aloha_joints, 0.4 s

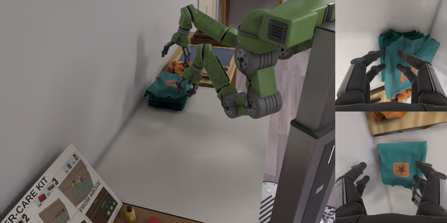R joints -27 57 21 36 145 119 -44, 679 132 205, 22 22 -95, -81 -50 -30, 110, tips 18 -63 147, 18 63 147, -18 62 147, -18 -63 147. L joints -10 -23 68 76 27 -126 -93, 525 191 95, 36 23 -91, 70 58 42, 26, tips 18 21 147, 18 -21 147, -18 -21 147, -18 21 146. Torso joints 643. Base. Camera -579 984 916, 70 -43 -57, -56 -83 -5
[-0.181, -0.410, 1.182, 1.331, 0.474, -2.193, -1.619, 0.20, 0.018, 0.021, 0.147, 0.018, -0.021, 0.147, -0.018, -0.021, 0.147, -0.018, 0.021, 0.146, -0.471, 0.989, 0.363, 0.636, 2.532, 2.073, -0.772, 0.87, 0.018, -0.063, 0.147, 0.018, 0.063, 0.147, -0.018, 0.062, 0.147, -0.018, -0.063, 0.147, 0.643, 0.000, 0.000, 0.000]

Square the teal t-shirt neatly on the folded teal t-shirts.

[-0.185, -0.418, 1.206, 1.332, 0.489, -2.222, -1.604, 0.28, 0.018, 0.027, 0.147, 0.018, -0.027, 0.147, -0.018, -0.027, 0.147, -0.018, 0.027, 0.146, -0.471, 0.988, 0.363, 0.637, 2.532, 2.073, -0.772, 0.87, 0.018, -0.063, 0.147, 0.018, 0.063, 0.147, -0.018, 0.063, 0.147, -0.018, -0.063, 0.147, 0.643, 0.000, 0.000, 0.000]
